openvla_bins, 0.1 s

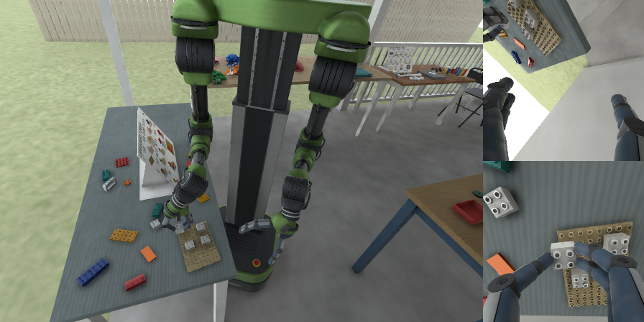R -251 264 929, -9 76 65, 92 -18 34, 25, tips 0 -21 144, 12 21 146, -12 21 146. L 55 285 788, -74 65 16, 66 75 4, 126, tips 0 75 145, 12 -74 147, -12 -74 147. Base. Camera 879, 8 -76 -65

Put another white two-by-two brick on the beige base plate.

129 128 129 128 128 128 20 128 128 128 128 128 128 128 128 128 128 128 128 128 128 128 255 128 128 128 128 128 128 128 128 128 128 128 128
